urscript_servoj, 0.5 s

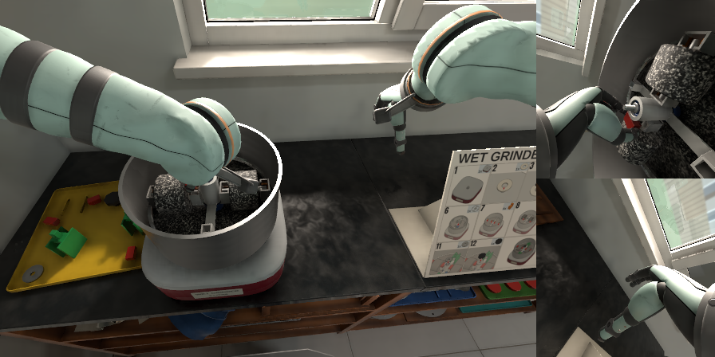R joints 102 84 -76 124 101 -101 92, 492 -270 290, 0 -27 -96, 100 -1 1, 81, tips 13 -11 103, 18 89 104, 3 89 105. L joints 126 47 -103 124 107 -104 127, 448 103 233, 0 38 -92, -100 0 0, 15, tips 11 -21 104, 13 -59 105, 5 -38 53. Torso joints 219. Base. Camera 158 -8 559, 65 -6 -75, -8 -100 1
servoj([1.7838, 1.4598, -1.3258, 2.1701, 1.7545, -1.7680, 1.6127]) # right
rq_move(0) # right
set_thumb([0.013, -0.011, 0.103]) # right
set_index([0.018, 0.089, 0.104]) # right
set_middle([0.003, 0.089, 0.105]) # right
servoj([2.1970, 0.8269, -1.7899, 2.1611, 1.8621, -1.8200, 2.2186]) # left
rq_move(207) # left
set_thumb([0.011, -0.021, 0.104]) # left
set_index([0.013, -0.059, 0.105]) # left
set_middle([0.005, -0.038, 0.053]) # left
set_torso([0.219])
set_base([0.000, 0.000, 0.0000])

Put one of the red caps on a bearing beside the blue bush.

set_middle([0.003, 0.090, 0.105]) # right
servoj([2.1650, 0.8051, -1.8090, 2.1600, 1.8235, -1.8093, 2.2410]) # left
rq_move(254) # left
set_thumb([0.013, -0.034, 0.101]) # left
set_index([0.014, -0.045, 0.102]) # left
set_middle([0.005, -0.038, 0.052]) # left
set_base([0.000, 0.000, -0.0001])
